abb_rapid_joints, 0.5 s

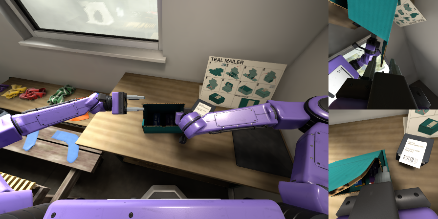R joints 101 42 69 133 -111 -95 133, 480 -97 137, 71 0 -70, -4 -100 -3, 2. L joints 99 65 62 108 30 -58 43, 468 97 239, 0 -100 0, 79 0 61, 38. Torso joints 726. Base. Head 0 52. Camera 125 0 635, 62 0 -79, 0 -100 0
T_ROB_R: MoveAbsJ [100.7,41.7,69.0,132.6,-111.4,-95.0,132.6], vmax, fine, tool0;
T_ROB_R: g_MoveTo 1.8;
T_ROB_L: MoveAbsJ [99.3,65.0,62.4,108.5,30.4,-58.4,42.5], vmax, fine, tool0;
T_ROB_L: g_MoveTo 38.2;
Set_torso [725.7];
Set_base [0.0,0.0,0.0];
Set_head [-0.1,52.0];

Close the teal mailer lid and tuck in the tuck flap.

T_ROB_R: MoveAbsJ [100.7,41.6,69.1,132.3,-111.1,-94.6,132.2], vmax, fine, tool0;
T_ROB_R: g_MoveTo 0.4;
T_ROB_L: MoveAbsJ [99.0,64.0,62.7,108.8,30.7,-56.8,41.5], vmax, fine, tool0;
T_ROB_L: g_MoveTo 0.3;
